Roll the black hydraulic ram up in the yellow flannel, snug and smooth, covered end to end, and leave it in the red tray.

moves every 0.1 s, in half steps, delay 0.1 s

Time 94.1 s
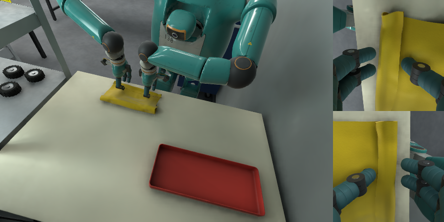C551 R466633398505598520524479595030t500476645i512523646m488523646e409552434 L497634388505598520476520405030t500524645i512477647m488477646e562567347

R505502522 L506502524
R503502521 L507502522
R504502520 L506502524
R507502522t500500501 L508504525
R506502524 L508504525
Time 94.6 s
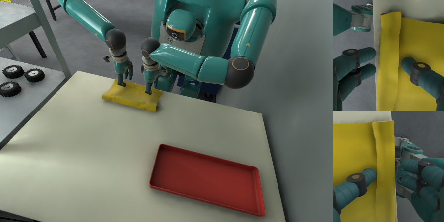C551 R467633404505598520524480595030t500476645i512523646m488523646e408552436 L499634394505598520476520405030t500524645i512477647m488477646e561568348

R505502525 L508504525t500500501
R505502522 L506504524
R504502514 L504504517
hold
Rt500499500
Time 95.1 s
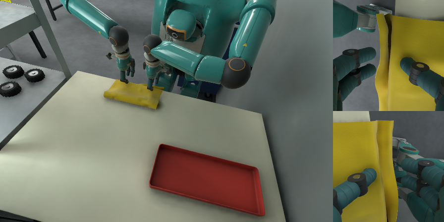C551 R468633409505598520524480595029t500477646i512523646m488523646e407553439 L500634400505598519476520405029t500523645i512477647m488477646e560570349

Lt500502501
Rt500498500
R500496503t500492500i500506500m500506500 L500498500t500508501i500495500m500495500
R500478503t500482500i500514500m500514500 L500480497t500519500i500486500m500486500
R500460494 L496462489t500521499
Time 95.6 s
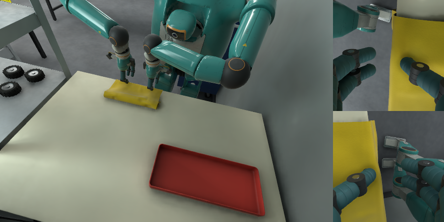C551 R468633410505598520524479595032t500475645i512524646m488524646e407552439 L500633400505598520476520405031t500524646i512476647m488476647e559570349

R493460468497500500500t500492500 L482460469499500502500t500511499
R488470443496500499500t500499500 L472470450496500502500t500501500
R485478422493500499500 L462476433495498503500
R482482413491500498500e512486471 L459480428495498506500t500497500
R482484413491500498500e513488469 L458484430494500508500
